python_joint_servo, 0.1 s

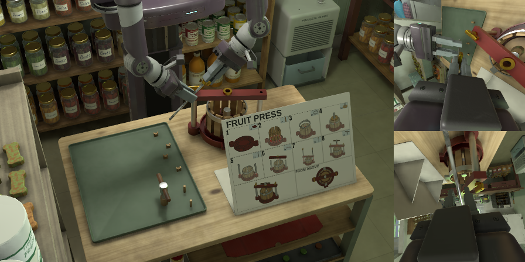R joints 0 44 20 103 81 46 14, 436 -31 1096, 4 71 -70, -100 1 -5, 24. L joints 0 33 24 101 72 48 116, 437 31 1148, 2 -71 -71, 3 71 -70, 9. Torso joints 936. Base. Camera 1646 -447 2173, -68 25 -69, 34 94 1
right.servo_j([0.002, 0.772, 0.354, 1.789, 1.407, 0.802, 0.250])
right.gripper.move(0.024)
left.servo_j([-0.001, 0.582, 0.425, 1.769, 1.256, 0.836, 2.017])
left.gripper.move(0.009)
torso.move(0.936)
base.move(0.000, 0.000, 0.000)

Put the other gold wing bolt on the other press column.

right.servo_j([0.024, 0.749, 0.348, 1.807, 1.376, 0.808, 0.258])
left.servo_j([0.001, 0.580, 0.425, 1.772, 1.257, 0.837, 2.016])
left.gripper.move(0.000)
